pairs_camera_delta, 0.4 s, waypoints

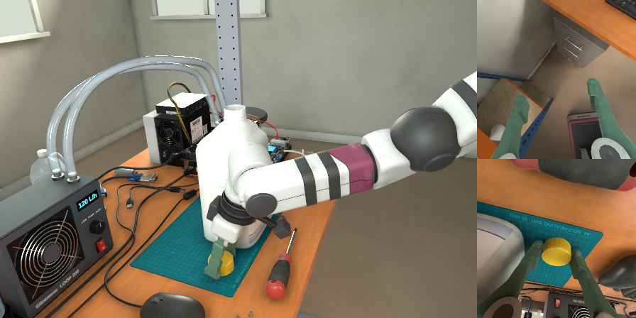R -31 185 664, -24 81 53, -43 40 -81, 46. L 160 281 -71, -36 90 24, -46 -40 79, 100. Camera 470, -5 -91 -42

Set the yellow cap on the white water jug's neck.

R: position x=-5 y=-134 z=-72 rotation rx=-0.2 ry=-1.8 rz=-1.0 grip=-12 | L: position x=+0 y=+0 z=+0
